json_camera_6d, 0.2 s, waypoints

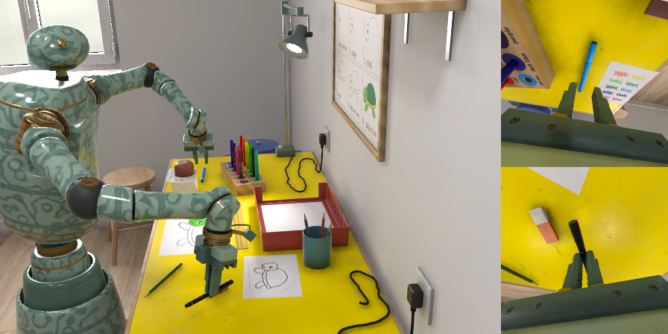R -92 290 1287, -11 97 23, 62 25 -75, 9. L -190 -26 2101, 4 70 71, -100 5 1, 27. Base. Camera 769, -4 -94 -35
{"right": {"position": [-0.092, 0.290, 1.287], "rotation": [0.779, -0.061, 0.625, 0.618, 0.248, -0.746], "gripper": 0.009}, "left": {"position": [-0.190, -0.026, 2.101], "rotation": [0.029, 0.714, -0.699, -0.999, 0.046, 0.005], "gripper": 0.027}, "base": [0.000, 0.000, 0.000]}

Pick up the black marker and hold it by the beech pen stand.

{"right": {"position": [-0.093, 0.255, 1.335], "rotation": [0.779, -0.188, 0.598, 0.627, 0.263, -0.734], "gripper": 0.000}, "left": {"position": [-0.190, -0.022, 2.106], "rotation": [0.029, 0.715, -0.699, -0.999, 0.046, 0.005], "gripper": 0.027}, "base": [0.000, 0.000, 0.000]}
